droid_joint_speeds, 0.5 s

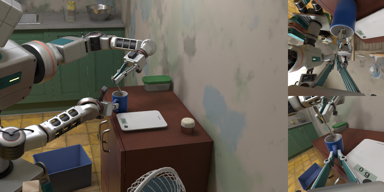R joints 89 -13 -81 71 -89 37 -45, 485 393 62, -15 92 -35, 99 16 0, 13. L joints -25 96 47 87 -64 123 46, 468 438 182, -16 -89 -42, 98 -17 0, 7. Torso joints 153. Camera 1357 -842 796, -45 79 -41, 86 51 4

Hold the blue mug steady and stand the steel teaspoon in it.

[0.00, 0.00, 0.00, 0.00, 0.00, 0.00, 0.00, 1.00, -0.12, 0.00, -0.13, 0.01, 0.07, -0.17, -0.13, 1.00, 0.000]
